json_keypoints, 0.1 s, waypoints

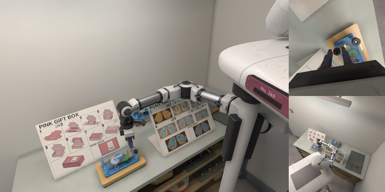R 393 551 97, 0 0 -100, -98 -20 0, 29. Base. Camera -270 436 730, 89 2 -46, -3 -100 -9
{"arm": {"points": [393.3, 551.4, 217.4, 417.6, 556.2, 97.4, 369.3, 546.6, 97.4]}, "base": [0.0, 0.0, 0.000]}

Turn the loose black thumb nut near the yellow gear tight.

{"arm": {"points": [393.1, 551.7, 216.4, 403.2, 553.1, 96.4, 383.3, 549.3, 96.4]}}
